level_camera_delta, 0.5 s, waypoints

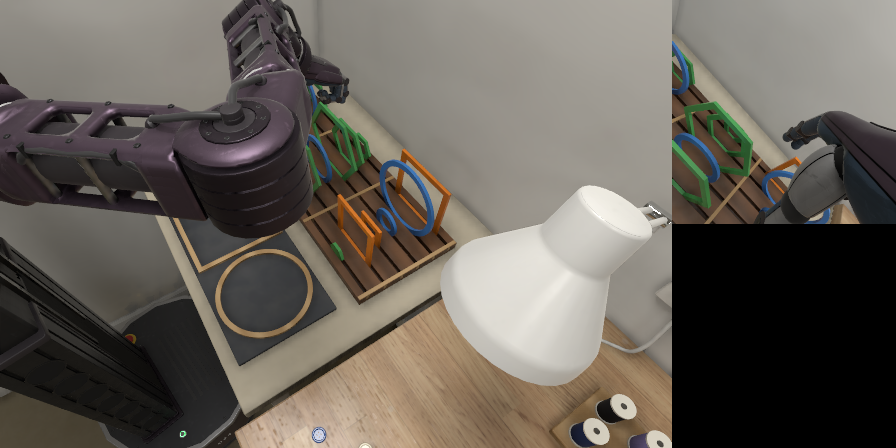R -35 433 547, 0 100 0, 75 0 66, 81, tips 13 -11 103, 20 89 104, 5 90 105, -8 34 56, -18 32 50. Base. Camera 1567, -1 82 58, 100 1 0

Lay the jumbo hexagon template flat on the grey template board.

R499500500500500500500t500500500i500500500m500500500r500500500l501500500 B507576558
